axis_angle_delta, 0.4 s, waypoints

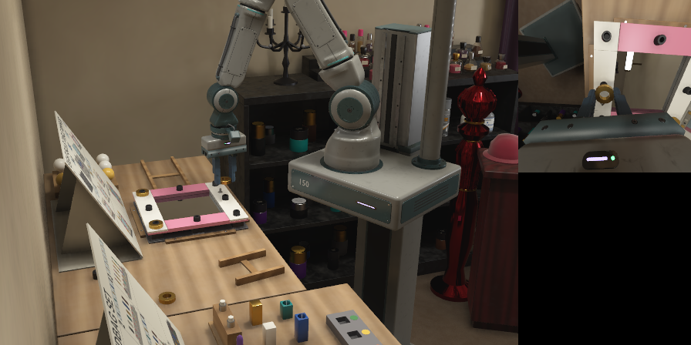R 287 -249 99, 0 1 -100, 95 -31 0, 32. Base. Camera 1373 959 760, -66 -65 -37, -70 71 0

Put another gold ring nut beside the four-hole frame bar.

position: -5.0 -8.7 -1.0; rotation: 0.00 -0.01 1.00 18.4; gripper: 2.2
base: 0.0 0.0 0.0
